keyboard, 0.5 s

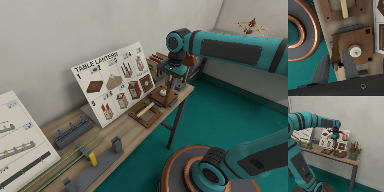R 153 442 594, 0 100 0, -76 0 65, 26. Base. Camera 1372, 4 66 75, 100 -6 0

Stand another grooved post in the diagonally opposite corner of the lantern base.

> d2 r48 w7
